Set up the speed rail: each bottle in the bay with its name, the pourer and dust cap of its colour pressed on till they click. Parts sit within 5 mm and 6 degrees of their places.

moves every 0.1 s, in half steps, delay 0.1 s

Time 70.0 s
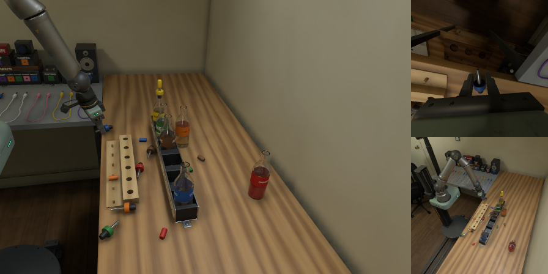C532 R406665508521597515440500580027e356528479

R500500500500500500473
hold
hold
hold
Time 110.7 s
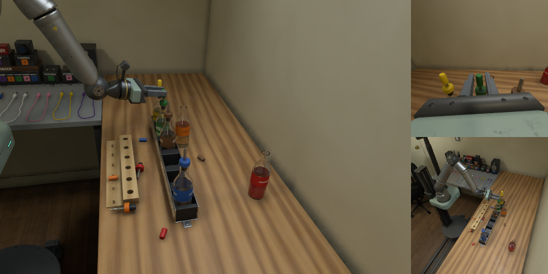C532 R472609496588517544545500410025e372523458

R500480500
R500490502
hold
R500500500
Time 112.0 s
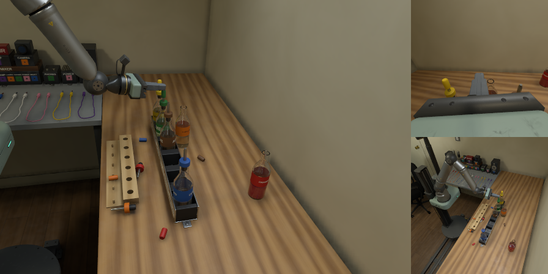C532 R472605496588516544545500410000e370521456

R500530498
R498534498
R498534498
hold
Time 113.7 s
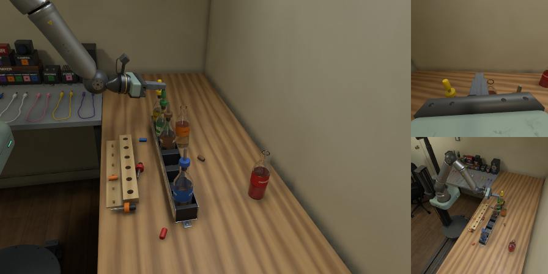C532 R471604496588517544545500410000e369521455

R482488489498502512500
R484484486498504523500
R496484488494506535500
R515490492491508546500
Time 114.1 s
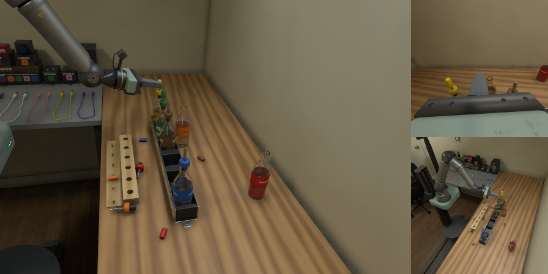C532 R468602494587526542543503410000e364516450

R532498497486510553500
R545510503481512556540
R547522505479514556540
R541530504477516556540
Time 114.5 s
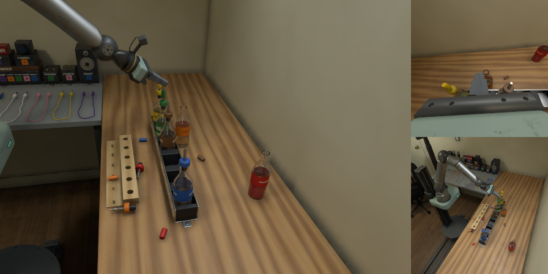C532 R475601493573561532534508406012e363515445

R533538503478516554516
R525544506481514548500
R519540503484510537500
R512534500488508526500
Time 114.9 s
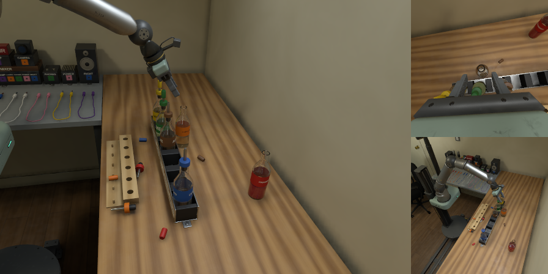C532 R483609494545588512520503402056e379525452

R508524499494506515500
R506516501
R502508502
R502502500500500500500
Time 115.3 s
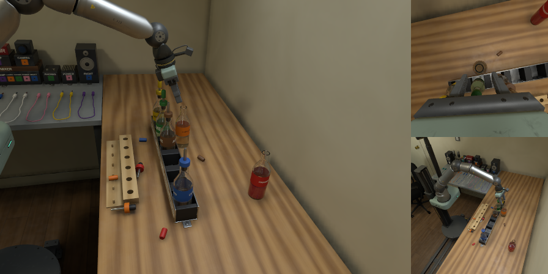C532 R485615495534594506516500401056e387532455

hold
R500500500
hold
hold
hold
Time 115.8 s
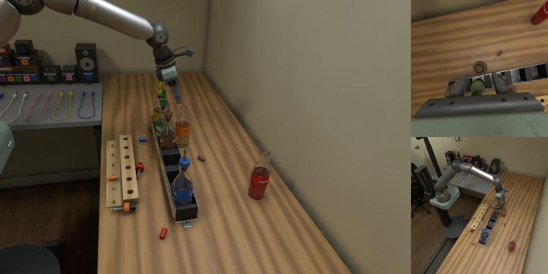C532 R485615495533594506516500401056e387532455

R504512499
R508526501
R512540502
R515546504
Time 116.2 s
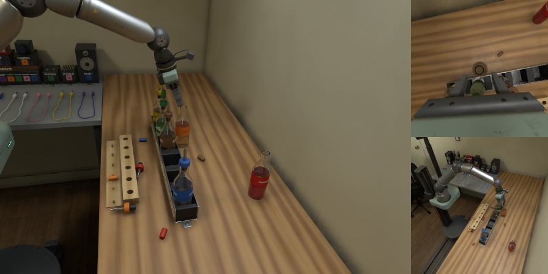C532 R486619495534594506516500401056e388534456

R517546503
R514538502
R508526501
R504514501
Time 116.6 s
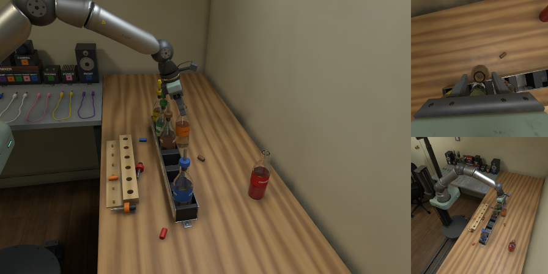C532 R489628495533594505516500401056e392539458

R502506502
hold
hold
R500500500500500500460
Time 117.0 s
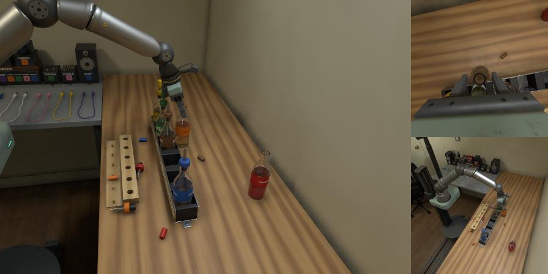C532 R490629495534594506516500401056e393540458

R500500500500500500460
R500500500500500500460
hold
hold
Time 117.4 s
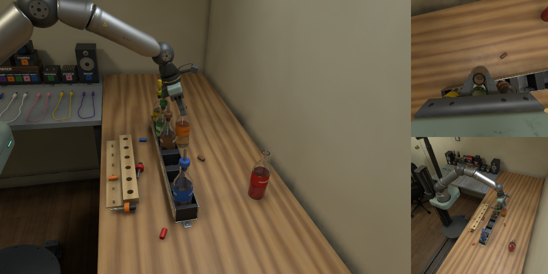C532 R490629495534594506516500401026e393540458

hold
hold
hold
hold
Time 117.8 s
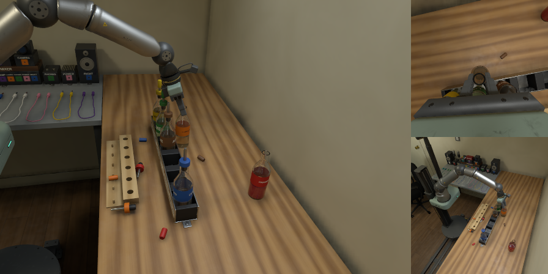C532 R490629495534594506516500401026e393540458

hold
hold
hold
R500494502
R500488500
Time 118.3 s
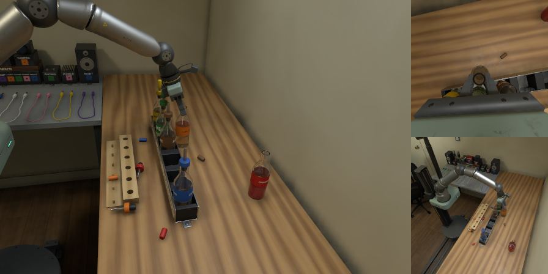C532 R490629495534594505516500401026e393540458

R504476499
R510462496
R521446491
R534436482500498498500
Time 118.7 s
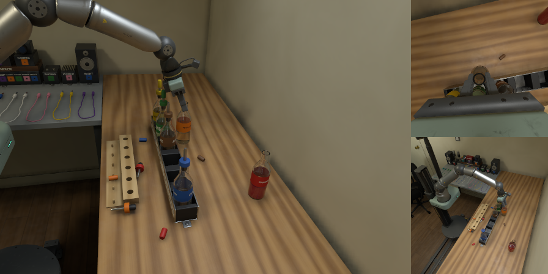C532 R491623495533594505516500401026e393540457

R543436467
R547438450
R534444434
R516452421
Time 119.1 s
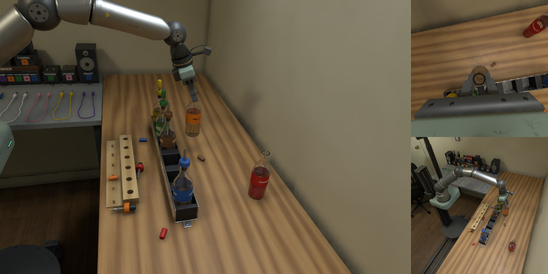C532 R500609486534594506517500401026e396541453

R492460414
R472472411500502500500
R452488415
R443502420498500500500
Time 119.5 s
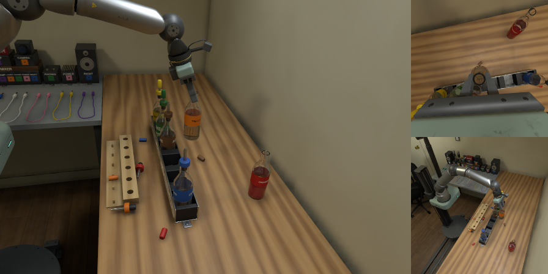C532 R497602467534594506516500401026e392533443

R443518434498498500500
R449532449
R464538467500498502500
R477534483
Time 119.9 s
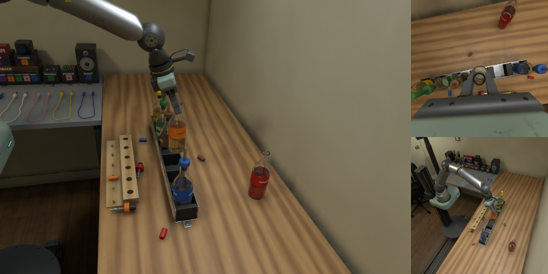C532 R486608454534594505517499401026e382523436

R491526493
R496514499
R500506500
hold
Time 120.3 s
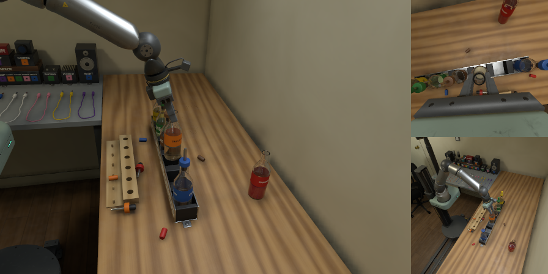C532 R484613452533594506518500402026e382523434

hold
hold
hold
R498504500
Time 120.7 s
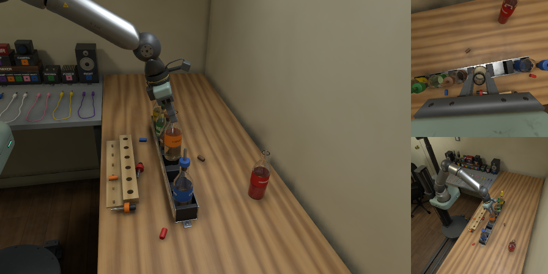C532 R484613452533594506518500402026e382523434

R498510498500498500500
R500520498
R500530500
R500540500
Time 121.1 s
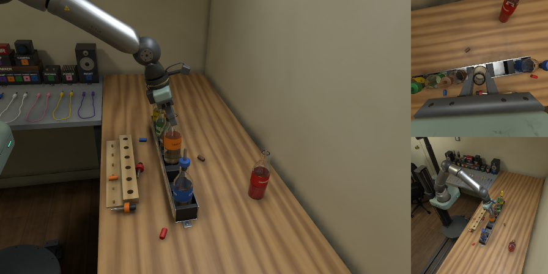C532 R484617452533594506518500402026e383523434

R498544500
R500542500
R500532500
R498522500
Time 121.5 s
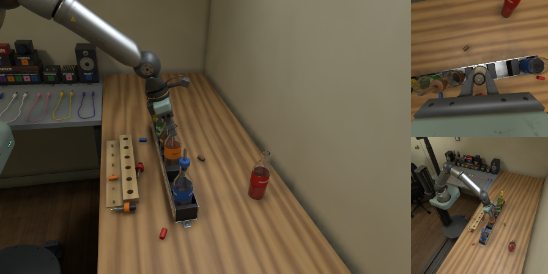C532 R484626452533594506518500402026e386526435

R498512498
R500504500
hold
hold
